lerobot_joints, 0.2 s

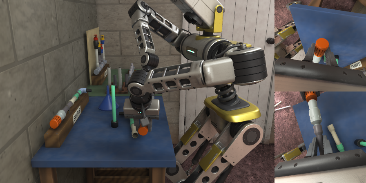R joints 126 -2 -126 115 -89 23 45, 330 107 95, 14 42 -89, 94 -33 0, 18. L joints 110 67 -121 108 -58 69 100, 377 242 91, -15 -44 -88, 95 -32 0, 31. Torso joints 297. Base. Camera 551 1044 472, -18 -94 -29, -98 19 -2
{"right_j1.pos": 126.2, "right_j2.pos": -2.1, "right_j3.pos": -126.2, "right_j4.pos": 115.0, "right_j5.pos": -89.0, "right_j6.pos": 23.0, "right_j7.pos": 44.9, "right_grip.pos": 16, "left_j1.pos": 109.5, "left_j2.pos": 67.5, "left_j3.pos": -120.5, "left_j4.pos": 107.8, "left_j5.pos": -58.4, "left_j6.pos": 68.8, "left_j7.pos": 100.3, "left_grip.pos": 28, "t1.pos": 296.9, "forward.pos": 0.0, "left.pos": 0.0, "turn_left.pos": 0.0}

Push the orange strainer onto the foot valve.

{"right_j1.pos": 126.1, "right_j2.pos": -2.0, "right_j3.pos": -126.2, "right_j4.pos": 115.1, "right_j5.pos": -88.4, "right_j6.pos": 23.4, "right_j7.pos": 44.7, "right_grip.pos": 0, "left_j1.pos": 109.6, "left_j2.pos": 67.7, "left_j3.pos": -120.5, "left_j4.pos": 107.6, "left_j5.pos": -58.3, "left_j6.pos": 68.9, "left_j7.pos": 100.2, "left_grip.pos": 0, "t1.pos": 296.9, "forward.pos": -0.2, "left.pos": 0.0, "turn_left.pos": 0.0}
